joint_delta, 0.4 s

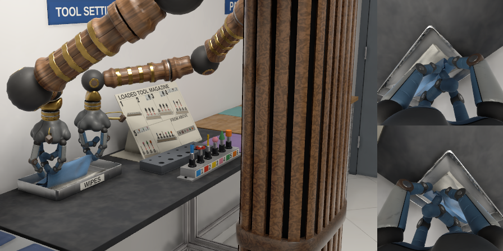R joints 35 56 -91 82 53 -82 -40, 729 -135 76, 8 0 -100, 0 100 0, 0, tips 0 -39 179, 14 0 179, 0 -26 113, -6 0 176. L joints 27 57 -90 79 54 -81 -36, 730 65 78, 8 0 -100, 1 100 0, 0, tips 0 40 179, 9 0 177, 0 26 113, -11 0 177. Torso joints 545. Base. Camera -569 1227 648, 52 -82 -24, -84 -54 0

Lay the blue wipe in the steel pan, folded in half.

R498494504493530473491500i489500494m500500500r506500497 L498495502493533477492500t500500500i492500495m500500500r510500494 B500500500
